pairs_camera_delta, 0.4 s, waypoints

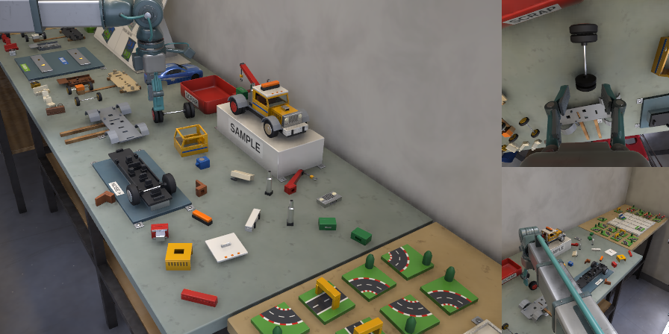R -242 -170 1331, -2 85 52, 35 49 -80, 55. Base. Camera 620, 1 -85 -53

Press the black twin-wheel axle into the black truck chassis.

position x=+1 y=+10 z=+5 rotation rx=+0.5 ry=-0.1 rz=+0.2 | base forward=+0 left=+0 turn_left=+0.0
